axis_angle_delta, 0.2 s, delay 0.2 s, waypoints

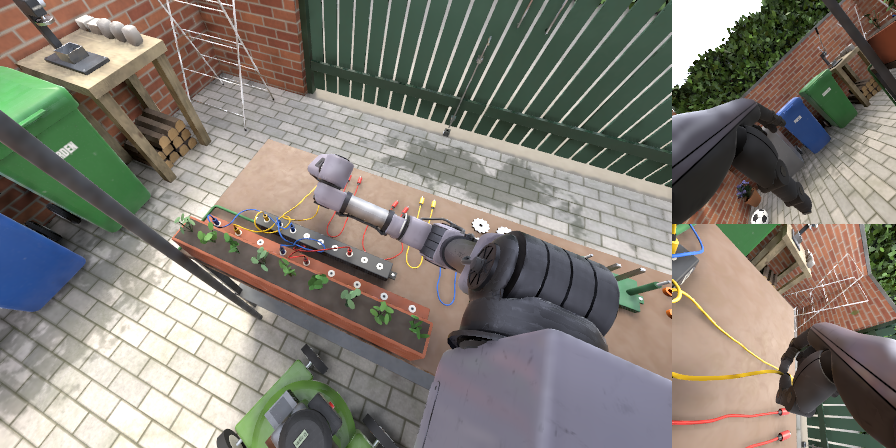R 475 -538 94, -9 -33 -94, 94 -34 3, 0, tips 14 39 108, 21 53 110, 5 44 66, -11 40 59, -27 38 54. L 416 322 138, 55 1 -83, -82 16 -54, 96, tips 15 12 123, 26 -105 124, 5 -106 125, -16 -106 122, -40 -102 103. Base. Head -63 60. Camera 190 -59 782, 23 -44 -87, -89 -45 0

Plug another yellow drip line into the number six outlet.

right position: -1.3 8.7 3.5; rotation: 1.00 0.00 0.04 31.0; thumb: 0.3 1.0 -0.5; index: -0.1 -1.0 -0.6; middle: 0.0 0.1 -0.4; ring: 0.0 0.2 -0.2; little: 0.0 0.1 -0.3
left position: 0.0 -0.1 0.1; rotation: -0.54 0.84 0.09 0.5
base: 0.0 0.0 0.0
head: 0.1 0.0
